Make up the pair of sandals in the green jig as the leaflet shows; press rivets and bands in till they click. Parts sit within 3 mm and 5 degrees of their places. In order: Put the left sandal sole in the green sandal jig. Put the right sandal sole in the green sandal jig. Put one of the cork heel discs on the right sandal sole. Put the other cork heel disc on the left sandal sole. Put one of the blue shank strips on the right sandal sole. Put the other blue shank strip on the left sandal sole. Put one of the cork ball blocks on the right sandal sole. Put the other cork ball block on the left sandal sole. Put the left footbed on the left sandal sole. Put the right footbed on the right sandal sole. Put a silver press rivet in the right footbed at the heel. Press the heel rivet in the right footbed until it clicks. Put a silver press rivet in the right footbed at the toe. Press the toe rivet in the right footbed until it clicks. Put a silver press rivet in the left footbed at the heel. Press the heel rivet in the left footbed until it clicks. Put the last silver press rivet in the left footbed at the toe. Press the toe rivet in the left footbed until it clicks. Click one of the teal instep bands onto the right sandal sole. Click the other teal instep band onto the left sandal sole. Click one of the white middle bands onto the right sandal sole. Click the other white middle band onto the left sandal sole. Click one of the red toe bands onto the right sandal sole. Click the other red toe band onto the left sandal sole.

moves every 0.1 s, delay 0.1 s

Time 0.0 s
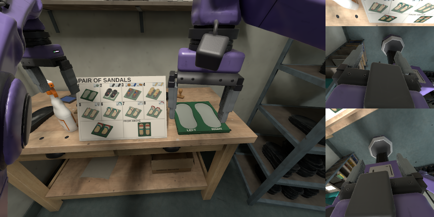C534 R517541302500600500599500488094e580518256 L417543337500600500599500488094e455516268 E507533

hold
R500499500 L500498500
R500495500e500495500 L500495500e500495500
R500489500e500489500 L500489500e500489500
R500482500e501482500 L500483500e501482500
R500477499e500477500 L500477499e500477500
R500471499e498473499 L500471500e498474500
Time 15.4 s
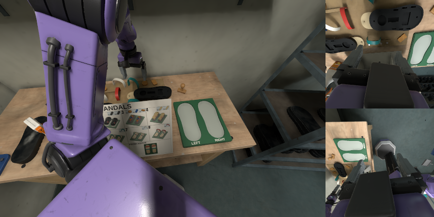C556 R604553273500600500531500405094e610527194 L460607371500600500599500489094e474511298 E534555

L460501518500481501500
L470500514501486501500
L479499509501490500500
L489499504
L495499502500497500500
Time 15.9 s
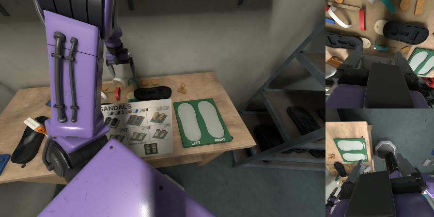C556 R604553273500600500531500405094e610527194 L445608377500600500599500513094e469513307 E534555

hold
hold
hold
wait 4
L500490499500499500500
L498481499500497500500
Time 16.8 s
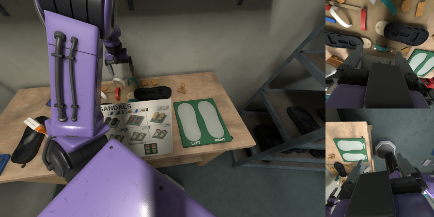C556 R604553273500600500531500405094e610527194 L445608378500600500599500514094e468513307 E534555

L495478497501491500500
L491484495501484500500
L488493493501478500500e507500496
L486501493500476500500
L485506493500475500500
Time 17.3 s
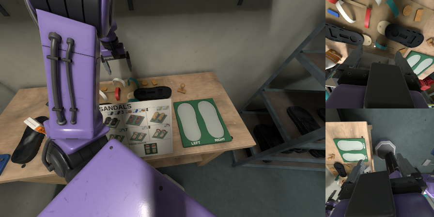C556 R604553273500600500531500405094e610527194 L442601376500600501595500532094e470512304 E534555

L486508493501475500500
L486509492501475500500
L486509492501475500500
L486509492501475500500
L486509492501475500500
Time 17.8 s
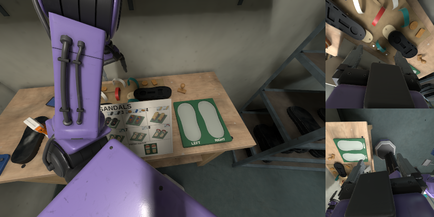C556 R604553273500600500531500405094e610527194 L436605373500600502577499564094e471513305 E534555

L486509492501475500500
L486509492501476499500
L485509492501476499500e503505505
L486509492501476499500
L486509493501475500500
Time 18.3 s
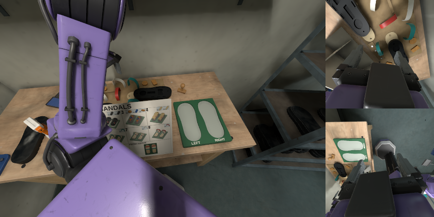C556 R604553273500600500531500405094e610527194 L430609369500600503550497587094e472514307 E534555

L486509493501475500500
L486509492501475499500
L486509492501475499500
L486509492501475499500
L485509492500475499500
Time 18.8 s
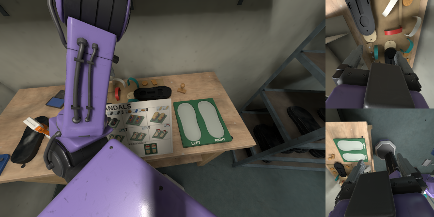C556 R604553273500600500531500405094e610527194 L424612366500600504516496599094e472516309 E534555

L486509493501476499500
L486509493501476499500
L486509493501476499500e501505508
L486509492501475499500
L486509492501475499500
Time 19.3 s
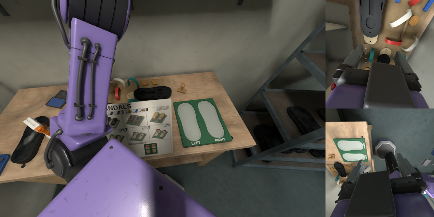C556 R604553273500600500531500405094e610527194 L419616363500600505480495598094e472518312 E534555

L486509492501475499500
L486509492501475499500
L486509492501476499500
L486509492501475498500
L486509493501475498500
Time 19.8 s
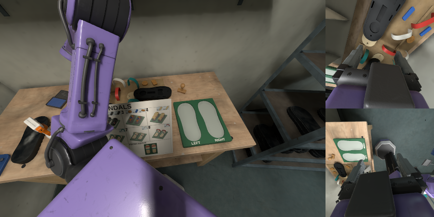C556 R604553273500600500531500405094e610527194 L413620360499600507447494584094e470520315 E534555

L486509493501475498500e495506508
L486509493501476499500e496507508
L486509492501476499500e496507508
L486509492501476499500e494505508
L486509492501475498500e493505508
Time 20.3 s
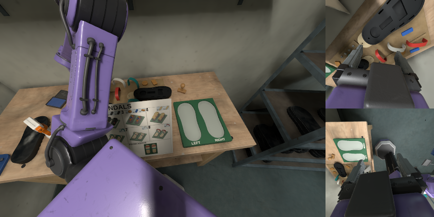C556 R604553273500600500531500405094e610527194 L407624357499600508420495560094e467522318 E534555

L485509492501475498500
L485509492501475498500
L486509493501475498500
L486509493501476498500
L486509493501476498500
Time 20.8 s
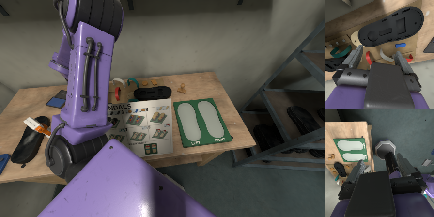C556 R604553273500600500531500405094e610527194 L401628353499600509404497528094e463524321 E534555

L486509492501476498500
L487509492501476498500
L488512493501478498500e491507508
L490514494501481499500e491508509
L493517496501487499500e492509509
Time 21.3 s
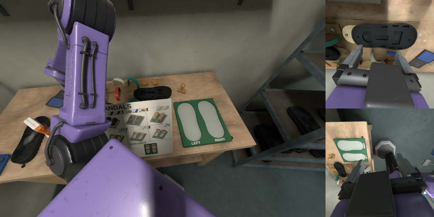C556 R604553273500600500531500405094e610527194 L396632350499599510400500494094e459526324 E534555

L496517498
L498513499
hold
hold
hold
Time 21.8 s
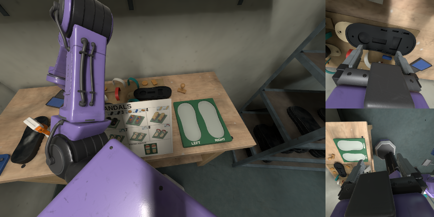C556 R604553273500600500531500405094e610527194 L394637349499599511401500486094e456528326 E534555

hold
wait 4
L500508500500499500500
L500517500
L500528500500499501500
L500534500
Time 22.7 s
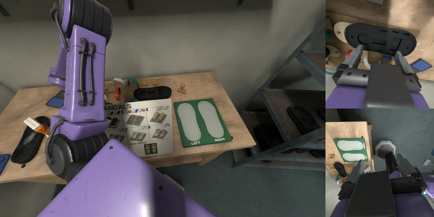C556 R604553273499600500531500405094e609527194 L394640350499599510401500485094e454530328 E534555

L500534500
L500530499
L500522500e490512508
L500516500e494510506
L500510499
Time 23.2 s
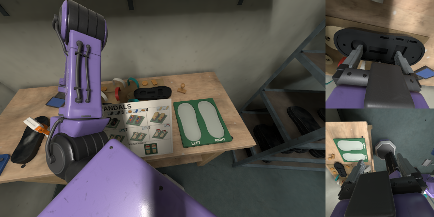C556 R604553273500600500531500405094e610527194 L394653349498599510401499485094e449535331 E534555

hold
hold
L500500500500500500494
hold
L500499500500500500494
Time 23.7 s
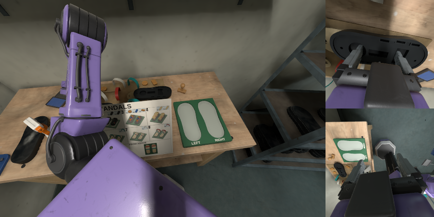C556 R604553273500600500531500405094e610527194 L394655349498599511401499485088e448536332 E534555

hold
L500499500500500500494
hold
hold
hold
L500500500500500500504
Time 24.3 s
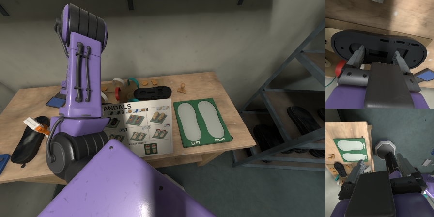C556 R604553273500600500531500405094e610527194 L394655349498599510401499485081e449536332 E534555

L500498500
L500489500
L501478500500500500504
L505461501500501500500
L512449503500504500500e532476482
L526447507499508501500
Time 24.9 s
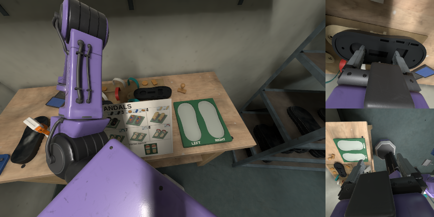C556 R604553273500600500531500405094e610527194 L396645350498599511401500486080e454530328 E534555

L541454511499512501500
L555470515498516502500
L563484518498519501504
L566494519498520501500e546499478
L567498520498521501500
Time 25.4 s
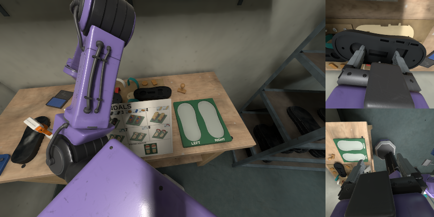C556 R604553273500600500531500405094e610527194 L413632355498600509400497505080e470525320 E534555

L568500519498521501500
L569500519498521501500
L568500518499521501500
L568500519499520501500e520499482
L567500519499520501500e509493485
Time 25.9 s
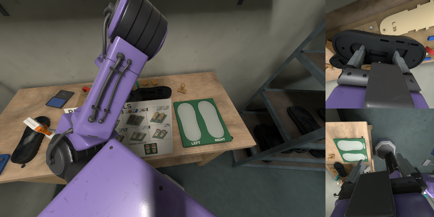C556 R604553273500600500531500405094e609527194 L444632364498600507407496537079e488526310 E534555

L568499520498520500500e500491489
L568499519499521500500e498493493
L568499519499521500500e499497496
L568498515499521500500e500499498
L569499511498521500500e504502498
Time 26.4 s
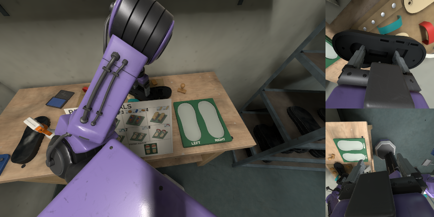C556 R604553273500600500531500405094e610527194 L470632372498600505420496560079e489524307 E534555

L570499503498521500500e504501497
L569499495499522500500e507501494
L567499485499521500500e506498491
L565499476499521500500e504496489
L561499467498520500500e502493487
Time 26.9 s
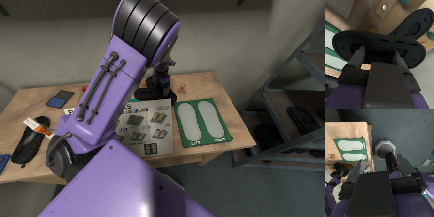C556 R604553273500600500531500405094e610527194 L501632370499600503445497584079e492524304 E534555

L557498460499519500500e501491486
L552499454499518500500e500489485
L549499450499517499500e499490484
L547501448498516499500e499492487
L545505448498515500500e501496491
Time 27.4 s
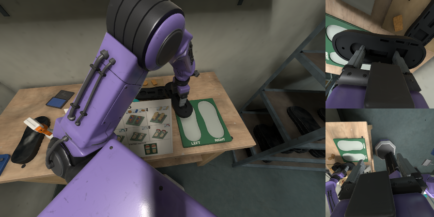C556 R604553273499600500531500405094e610527194 L523632352500600502469498595079e492521298 E534555

L540515454498514500500e504503500
L533526462499511500500e507510508
L523535474499508499500
L514538484499505499500
L506534492
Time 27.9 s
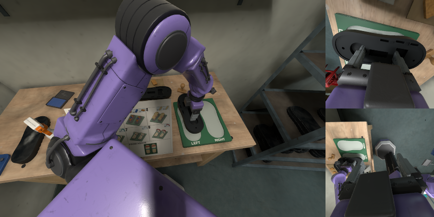C556 R604553273500600500531500405094e609527194 L536643338500600500484500599079e496525300 E534555

L502526496
L500514499
hold
hold
hold
